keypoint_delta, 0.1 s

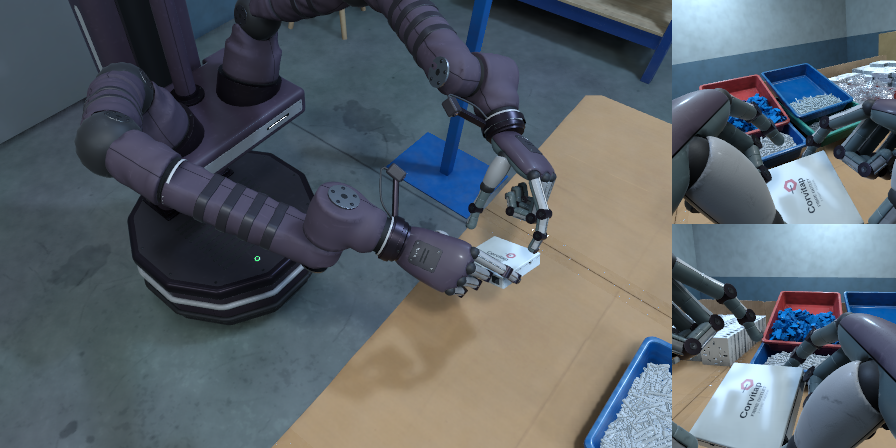R 223 663 456, 71 67 20, 58 -41 -70, 53, tips 14 -5 140, 15 90 140, 7 38 65, -10 36 58, -23 35 51. L 246 628 495, -20 76 -62, -58 42 70, 67, tips 15 15 139, 15 -99 141, 7 -35 80, -9 -32 70, -22 -32 63. Camera 795, 0 78 63, 100 1 0

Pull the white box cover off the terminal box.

R500500500509494489491506510t502530499i502470496m500500500r500500500l500500500 L501518490498495496494499502t500499500i500500500m500500500r500500500l500500500
